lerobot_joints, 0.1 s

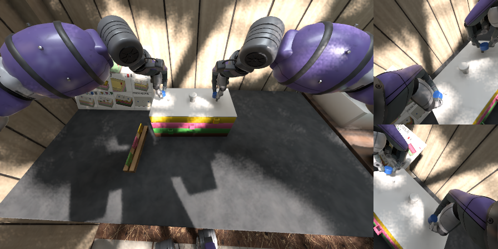R joints 106 61 -73 120 57 -78 58, 523 -206 189, 0 0 -100, 100 3 0, 6, tips 15 32 124, 16 61 125, 7 45 63, -10 43 56. L joints 113 28 -80 97 62 -70 43, 573 -6 189, 0 0 -100, -88 48 0, 7, tips 16 -31 124, 16 -61 125, 6 -45 63, -10 -43 56. Torso joints 406. Base. Camera 169 -16 480, 61 -13 -78, -21 -98 0
{"right_j1.pos": 106.4, "right_j2.pos": 60.8, "right_j3.pos": -72.8, "right_j4.pos": 120.2, "right_j5.pos": 57.5, "right_j6.pos": -78.1, "right_j7.pos": 57.5, "right_grip.pos": 7, "right_thumb_x.pos": 15.1, "right_thumb_y.pos": 31.6, "right_thumb_z.pos": 123.8, "right_index_x.pos": 15.5, "right_index_y.pos": 61.3, "right_index_z.pos": 124.9, "right_middle_x.pos": 6.5, "right_middle_y.pos": 44.6, "right_middle_z.pos": 63.3, "right_ring_x.pos": -9.9, "right_ring_y.pos": 43.3, "right_ring_z.pos": 55.9, "left_j1.pos": 112.9, "left_j2.pos": 27.8, "left_j3.pos": -80.1, "left_j4.pos": 97.4, "left_j5.pos": 61.8, "left_j6.pos": -70.0, "left_j7.pos": 43.0, "left_grip.pos": 7, "left_thumb_x.pos": 15.7, "left_thumb_y.pos": -31.0, "left_thumb_z.pos": 123.9, "left_index_x.pos": 15.6, "left_index_y.pos": -61.4, "left_index_z.pos": 125.1, "left_middle_x.pos": 6.5, "left_middle_y.pos": -44.7, "left_middle_z.pos": 62.8, "left_ring_x.pos": -10.4, "left_ring_y.pos": -43.3, "left_ring_z.pos": 55.8, "t1.pos": 406.0, "forward.pos": 0.0, "left.pos": 0.0, "turn_left.pos": 0.0}

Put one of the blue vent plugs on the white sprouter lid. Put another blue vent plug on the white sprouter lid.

{"right_j1.pos": 105.8, "right_j2.pos": 61.1, "right_j3.pos": -72.7, "right_j4.pos": 117.2, "right_j5.pos": 57.4, "right_j6.pos": -76.5, "right_j7.pos": 55.5, "right_grip.pos": 0, "right_thumb_x.pos": 17.0, "right_thumb_y.pos": 47.4, "right_thumb_z.pos": 118.8, "right_index_x.pos": 18.4, "right_index_y.pos": 45.6, "right_index_z.pos": 119.0, "right_middle_x.pos": 6.5, "right_middle_y.pos": 44.7, "right_middle_z.pos": 63.2, "right_ring_x.pos": -9.9, "right_ring_y.pos": 43.4, "right_ring_z.pos": 55.9, "left_j1.pos": 112.6, "left_j2.pos": 24.5, "left_j3.pos": -80.4, "left_j4.pos": 94.5, "left_j5.pos": 60.6, "left_j6.pos": -69.4, "left_j7.pos": 43.3, "left_grip.pos": 0, "left_thumb_x.pos": 17.3, "left_thumb_y.pos": -47.0, "left_thumb_z.pos": 118.9, "left_index_x.pos": 18.4, "left_index_y.pos": -45.9, "left_index_z.pos": 119.4, "left_middle_x.pos": 6.5, "left_middle_y.pos": -44.7, "left_middle_z.pos": 62.7, "left_ring_x.pos": -10.4, "left_ring_y.pos": -43.3, "left_ring_z.pos": 55.7, "t1.pos": 405.8, "forward.pos": 0.0, "left.pos": 0.0, "turn_left.pos": 0.0}
